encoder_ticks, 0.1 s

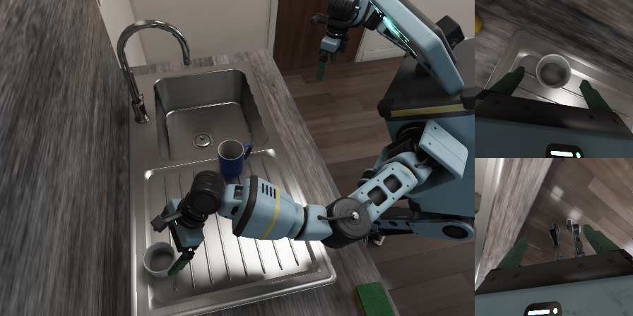R joints 143 1 -68 82 -73 113 -92, 430 46 1072, 0 0 -100, 0 -100 0, 110. L joints 148 77 -96 56 -115 78 -145, 505 806 989, 31 48 -82, 84 -54 0, 110. Torso joints 297. Camera 198 963 1714, 34 -52 -78, -84 -54 0
3675,2061,1270,2984,1221,3339,1006,110,3727,2924,961,2689,736,2939,395,110,297

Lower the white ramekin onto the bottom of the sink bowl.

3675,2061,1270,2984,1221,3339,1006,110,3686,2905,956,2632,759,2888,377,110,297
